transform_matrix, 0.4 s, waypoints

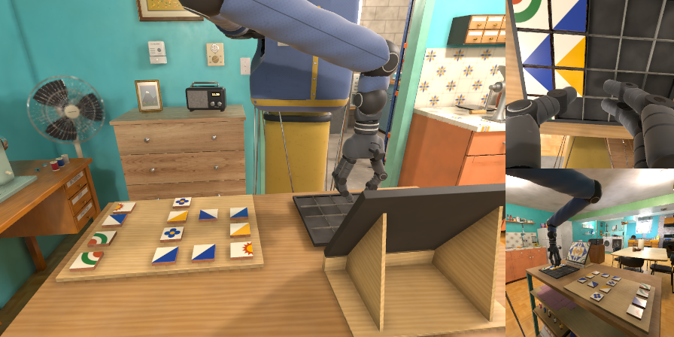R 489 184 922, 1 1 -100, 24 -97 -1, 37, tips 0 -31 176, 15 29 178, -15 29 178. Camera 1231 1 1296, -91 -15 -39, -16 99 -2
matrix: 0.970 0.245 0.006 0.489 0.245 -0.970 0.008 0.184 0.008 -0.006 -1.000 0.922; gripper: 0.037; thumb: 0.000 -0.031 0.176; index: 0.015 0.029 0.178; middle: -0.015 0.029 0.178

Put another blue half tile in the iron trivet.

matrix: 0.969 0.246 0.002 0.526 0.246 -0.969 0.007 0.028 0.003 -0.006 -1.000 0.932; gripper: 0.038; index: 0.015 0.030 0.178; middle: -0.015 0.030 0.178
